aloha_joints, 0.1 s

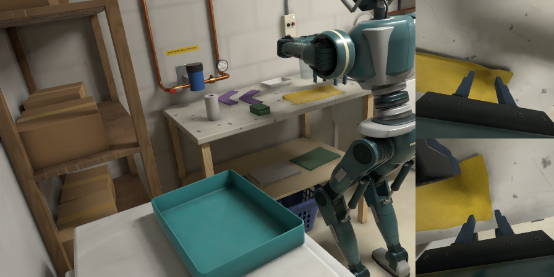R joints 90 44 -93 125 88 -82 85, 356 -119 930, 1 9 -100, -8 -99 -9, 44. L joints 92 -3 -94 71 92 -90 -111, 460 -77 940, 0 6 -100, -8 -99 -6, 46. Torso joints 379. Base. Camera -939 1079 1390, 88 -30 -38, -37 -92 -14
[1.601, -0.052, -1.635, 1.245, 1.601, -1.576, -1.932, 0.42, 1.569, 0.767, -1.632, 2.177, 1.542, -1.434, 1.492, 0.40, 0.379, 0.000, 0.000, 0.000]

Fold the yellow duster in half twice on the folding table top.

[1.607, -0.191, -1.658, 1.093, 1.615, -1.567, -1.946, 0.42, 1.583, 0.775, -1.620, 2.184, 1.561, -1.446, 1.508, 0.40, 0.377, 0.000, 0.000, 0.000]
